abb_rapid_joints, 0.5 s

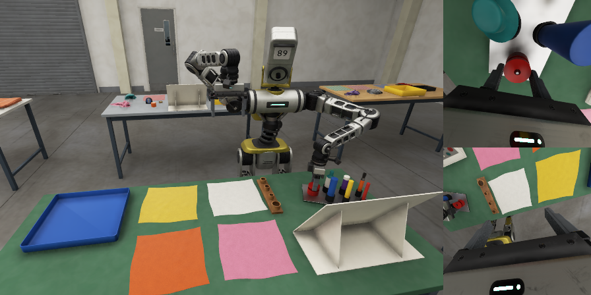R joints -17 137 36 92 -45 97 -153, 389 -299 434, 0 0 -100, 0 -100 0, 110. L joints 86 37 -107 110 80 -73 144, 390 129 62, 0 0 -100, 94 -35 0, 54. Torso joints 479. Base. Camera 1303 -429 738, -89 10 -44, 11 99 1
T_ROB_R: MoveAbsJ [-16.8,136.8,36.0,92.3,-44.9,97.1,-152.7], vmax, fine, tool0;
T_ROB_R: g_MoveTo 110.0;
T_ROB_L: MoveAbsJ [86.1,37.3,-107.2,109.6,80.3,-72.8,144.0], vmax, fine, tool0;
T_ROB_L: g_MoveTo 53.9;
Set_torso [478.6];
Set_base [0.0,0.0,0.0];

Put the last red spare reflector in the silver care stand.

T_ROB_L: MoveAbsJ [84.7,36.9,-107.7,108.6,79.0,-71.9,143.9], vmax, fine, tool0;
T_ROB_L: g_MoveTo 43.9;
